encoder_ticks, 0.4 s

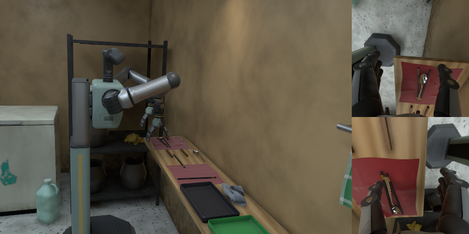R joints 115 7 -112 116 -62 14 17, 393 13 71, 0 0 -100, -100 -2 0, 125, tips 0 -72 146, 23 71 147, 0 71 147, -23 71 147. L joints 125 59 -125 131 -76 10 -21, 402 290 93, 0 -1 -100, 100 2 0, 126, tips 0 72 146, 23 -72 147, 0 -71 147, -23 -72 147. Torso joints 708. Base. Camera -91 -1903 691, 29 93 -23, 96 -29 6
3353,2129,770,3372,1341,2207,2238,125,0,-72,146,23,71,147,0,71,147,-23,71,147,3469,2722,630,3540,1188,2164,1807,126,0,72,146,23,-72,147,0,-71,147,-23,-72,147,708,0,0,2048

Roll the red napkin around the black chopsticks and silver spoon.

3350,2128,767,3371,1342,2204,2237,114,0,-68,145,23,63,146,0,64,146,-23,64,146,3469,2700,617,3548,1211,2158,1833,115,0,67,145,23,-65,146,0,-64,146,-23,-65,146,708,0,0,2048
